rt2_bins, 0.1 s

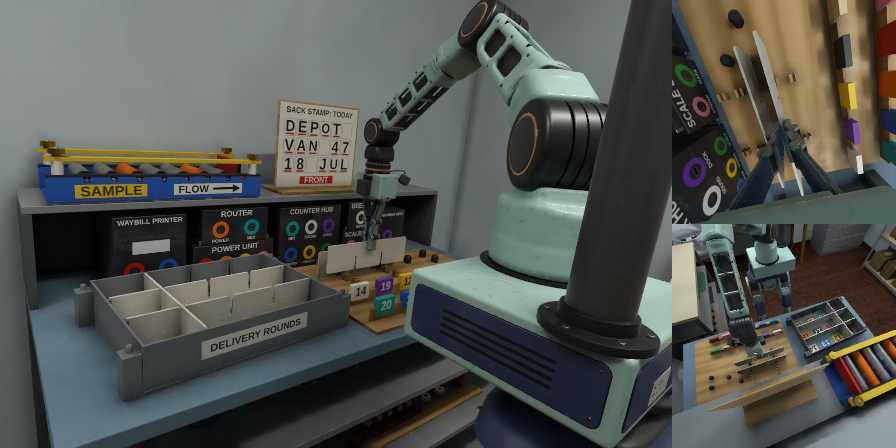R 573 -229 881, 0 0 -100, -100 2 0, 3. Base. Camera -196 522 1171, 75 -62 -23, -62 -78 9

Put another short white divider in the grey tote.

0 128 132 142 128 129 124 255 128 128 128
